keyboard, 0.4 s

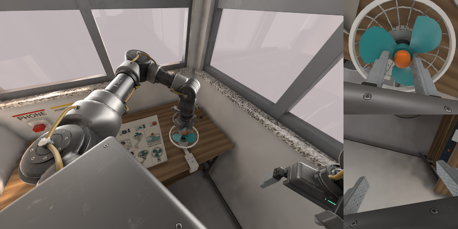R 312 373 56, 0 100 0, -77 0 64, 110. L 73 550 411, 0 100 0, 83 0 56, 38. Base. Head 40 45. Camera 709, 0 70 71, 100 0 0

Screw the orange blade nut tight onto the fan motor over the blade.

L> q48
